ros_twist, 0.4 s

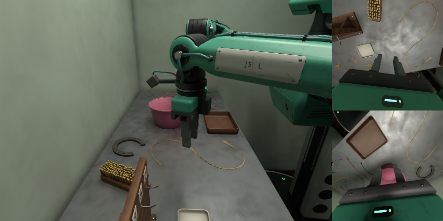R 518 120 204, 0 -1 -100, 35 94 -1, 35. L 533 450 163, -1 0 -100, -35 -94 1, 35. Camera 527 863 420, 14 -91 -40, -99 -14 -3

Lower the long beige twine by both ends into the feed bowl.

right_twist: {linear: {x: -0.173, y: 0.136, z: -0.106}, angular: {x: 0.00, y: -0.01, z: -0.61}}
right_gripper: {position: 0.035}
left_twist: {linear: {x: 0.156, y: -0.128, z: -0.082}, angular: {x: 0.00, y: -0.02, z: -0.61}}
left_gripper: {position: 0.035}
